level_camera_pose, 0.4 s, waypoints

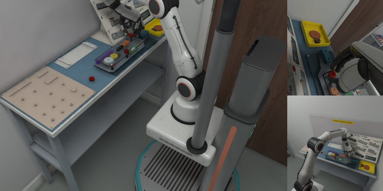R -71 797 1312, 0 100 0, 99 0 10, 25, tips 21 43 176, 34 88 178, 9 89 177, -14 61 80, -31 59 72. Base. Camera 872, 0 70 71, 100 0 0
R482699578500600500599500510025t500500500i500500500m500500500r500500500l500500500 B500500500

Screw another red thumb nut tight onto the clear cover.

R486700581500600500599500510043t500491500i500509500m500508500r500496511l501498506
